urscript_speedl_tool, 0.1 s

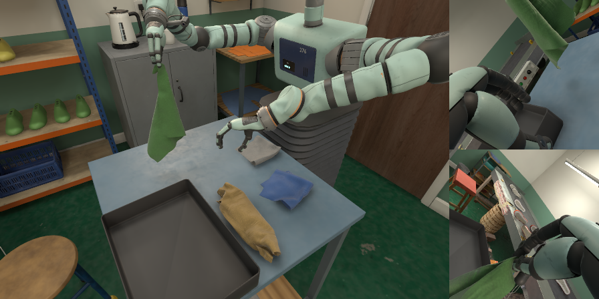R -180 222 678, -1 93 -37, -1 -37 -93, 0, tips 14 44 103, 18 54 105, 4 31 101. L 15 415 565, -34 94 0, 94 34 3, 45, tips 13 -10 105, 18 -68 105, 3 -68 106. Base. Camera 576, -1 60 80, 100 1 0

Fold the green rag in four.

speedl(in_tool([0.007, -0.003, -0.006, 0.00, 0.00, 0.00]), a=5) # right
rq_move(255) # right
set_thumb([-0.005, -0.024, 0.019]) # right
set_index([0.002, 0.015, 0.005]) # right
set_middle([0.000, 0.000, 0.000]) # right
speedl(in_tool([0.006, 0.002, -0.005, 0.00, 0.00, 0.00]), a=5) # left
rq_move(111) # left
set_thumb([0.000, 0.000, 0.000]) # left
set_index([0.000, 0.000, 0.000]) # left
set_middle([0.000, 0.000, 0.000]) # left
set_base([0.000, 0.000, 0.00])
